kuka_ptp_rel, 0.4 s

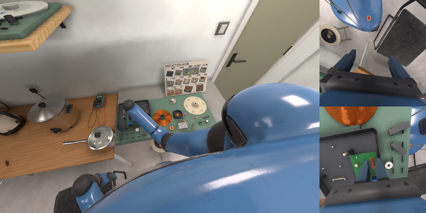R joints -23 19 88 -6 -111 -54, 505 -60 871, -3 -12 -99, -96 27 0, 22. L joints 13 -34 137 0 -103 -2, 221 248 861, 0 0 -100, -20 98 0, 94. Torso joints 705. Base. Camera 95 -32 1620, 51 -26 -82, -45 -89 0

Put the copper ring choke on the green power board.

R: PTP_REL {A1 6.19, A2 -11.00, A3 18.00, A4 -0.99, A5 -3.72, A6 -11.61}
R: GRIP(43.8)
L: PTP_REL {A1 0.15, A2 0.11, A3 -0.09, A4 0.02, A5 -0.05, A6 -0.15}
